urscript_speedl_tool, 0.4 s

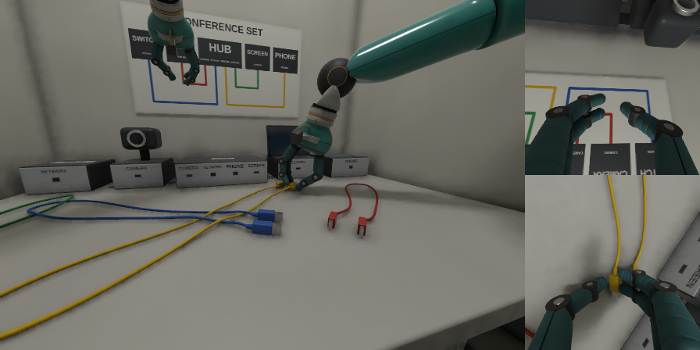R 80 109 425, -28 94 21, -74 -35 57, 15, tips 0 -16 145, 12 16 146, -12 16 146. L -229 -166 530, -27 55 79, -95 -3 -30, 20, tips 0 19 145, 12 -18 147, -12 -18 147. Base. Head -24 12. Camera 983, 0 21 98, 100 0 0

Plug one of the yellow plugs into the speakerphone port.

speedl(in_tool([0.000, 0.010, 0.014, 0.26, 0.01, 0.01]), a=5) # right
rq_move(226) # right
set_thumb([0.000, 0.000, 0.000]) # right
set_index([0.000, 0.000, 0.000]) # right
set_middle([0.000, 0.000, 0.000]) # right
speedl(in_tool([0.000, 0.000, 0.000, 0.00, 0.00, 0.00]), a=5) # left
rq_move(214) # left
set_thumb([0.000, 0.000, 0.000]) # left
set_index([0.000, 0.000, 0.000]) # left
set_middle([0.000, 0.000, 0.000]) # left
set_base([0.000, 0.000, 0.000])
set_head([0.00, 0.00])
